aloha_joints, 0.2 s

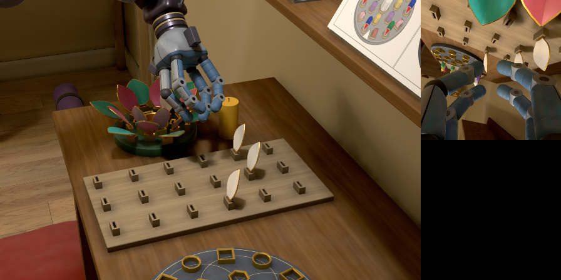R joints 54 44 72 -42 93 18, 526 -569 126, -76 -8 -64, 33 -90 -27, 15, tips 18 -16 146, 18 16 147, -18 16 146, -18 -15 146. Torso joints 198. Base. Camera -420 -248 678, 80 -29 -52, -34 -94 0
[0.943, 0.764, 1.263, -0.726, 1.630, 0.312, 0.12, 0.018, -0.016, 0.146, 0.018, 0.016, 0.147, -0.018, 0.016, 0.146, -0.018, -0.015, 0.146, 0.198, 0.000, 0.000, 0.000]

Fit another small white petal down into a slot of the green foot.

[1.042, 0.755, 1.301, -0.718, 1.620, 0.334, 0.12, 0.018, -0.016, 0.146, 0.018, 0.015, 0.147, -0.018, 0.016, 0.146, -0.018, -0.015, 0.146, 0.198, 0.000, 0.000, 0.000]
